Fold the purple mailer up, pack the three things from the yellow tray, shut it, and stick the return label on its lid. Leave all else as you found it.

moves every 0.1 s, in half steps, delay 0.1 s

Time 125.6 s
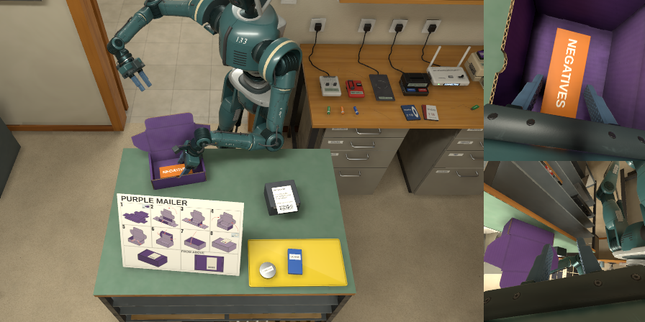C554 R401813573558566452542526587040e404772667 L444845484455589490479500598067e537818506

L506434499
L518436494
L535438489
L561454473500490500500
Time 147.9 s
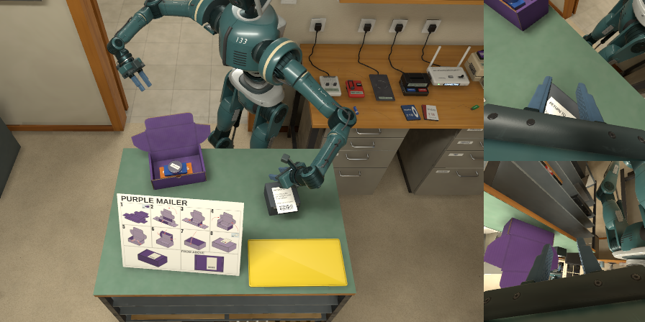C554 R401813574558566452542526587040e404772667 L539810457454571554576500565040e599774494

B501498503
B502494508
B503490515
B505487521
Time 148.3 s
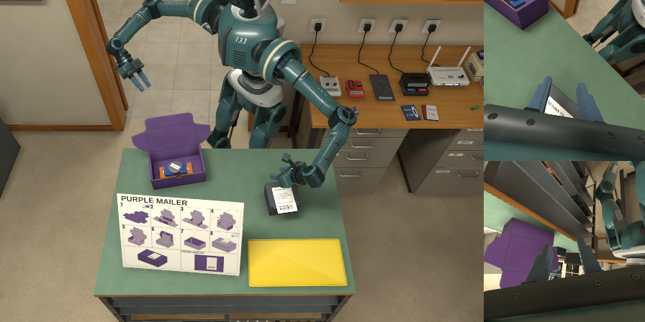C554 R400813572559566453541526587040e402772666 L540811459453571553575500566040e599774496

B507483527
B508479532
B509476537
B510473541
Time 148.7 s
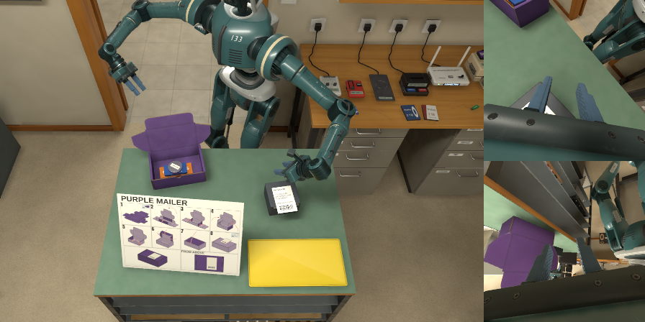C554 R395813566562566458533526591040e390772660 L544811465449571549569500573040e600774506

B512470545
B513468549
L498500501 B514467552
B514465555
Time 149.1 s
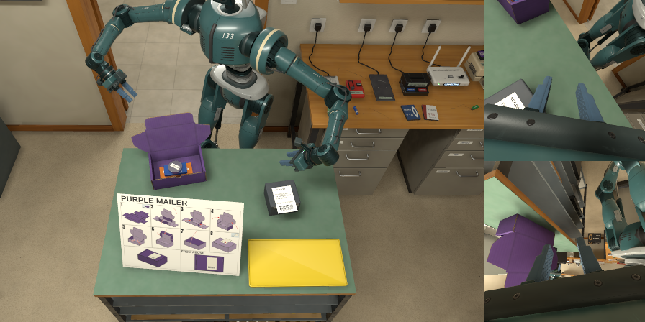C554 R388813555568566467520526594040e371772648 L550811476442571541558500582040e600774524

B514464556
B515463557
B516463558
B515463558
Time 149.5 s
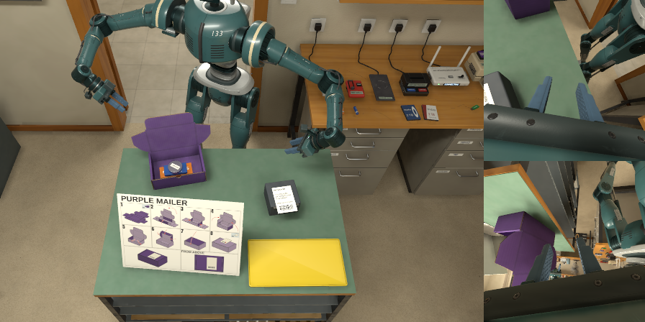C554 R381813541572566479503526596040e349772630 L555811491436571530543500590040e596774546

B515463557
B514464556
B514466554
B513467551
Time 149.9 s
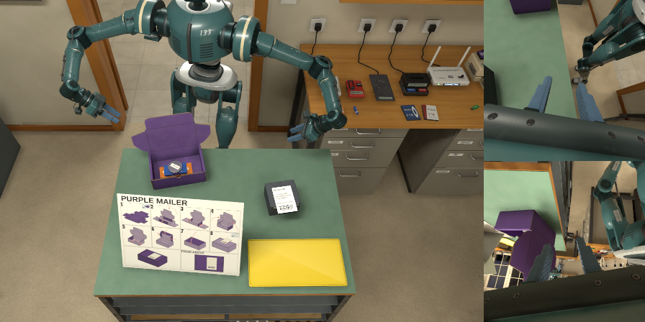C554 R378813526575566492487526596040e330772607 L557810507432571519527500596040e588774568

B512469548
B511472544
B510475539
B509477534
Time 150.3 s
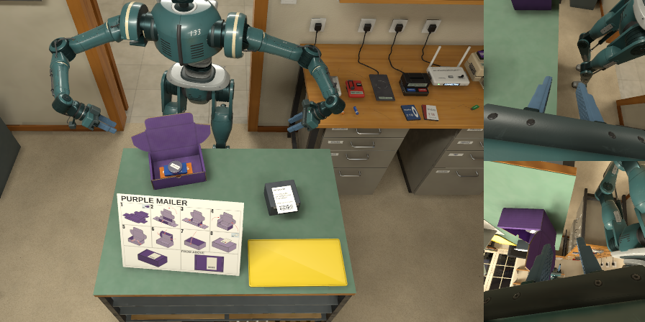C554 R376813513575566503473526593040e318772586 L557810519430571509513500599040e578774585

B508481530
B506484524
B504488518
B503492512
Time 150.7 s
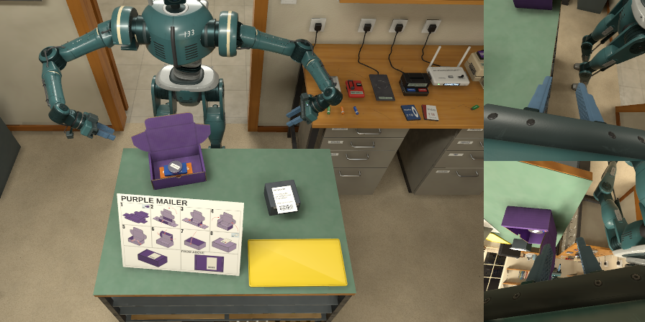C554 R376813505575566509466526590040e311772572 L555811526429571503504500600040e571774595

B501496507
hold
hold
hold
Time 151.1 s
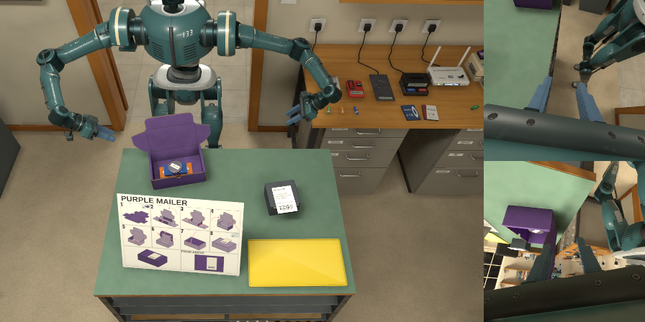C554 R377813504575566511464526590040e310772568 L555811528429571502503500600040e569774597

hold
R510482494507502496500 L456500500499496505500
R520464491514504492500 L414500504500494512500
R523456489514506489500 L398500504501492513500
